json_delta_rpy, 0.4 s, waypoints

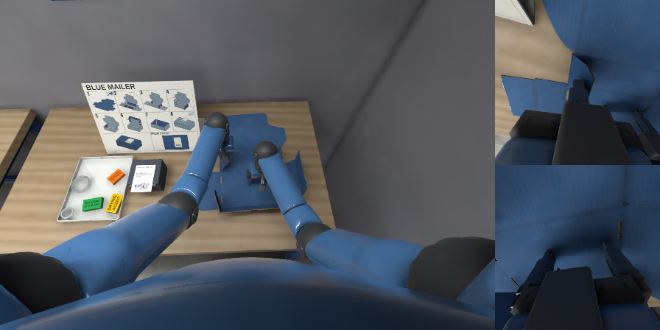R 491 -75 15, 0 0 -100, 5 -100 0, 93. L 576 82 62, 1 0 -100, 6 -100 0, 0. Base. Head -2 61. Camera 89 -2 877, 49 -2 -87, -3 -100 0

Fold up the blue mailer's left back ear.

{"right": {"position": {"x": -0.3, "y": -1.1, "z": -16.0}, "rotation": {"roll": 0.0, "pitch": 0.2, "yaw": 0.0}, "grip": 1.00}, "left": {"position": {"x": 3.1, "y": -21.7, "z": -25.1}, "rotation": {"roll": -0.2, "pitch": 0.2, "yaw": 0.0}}, "base": {"forward": 0.0, "left": 0.1, "turn_left": 0.0}, "head": {"pan": -0.1, "tilt": 0.0}}
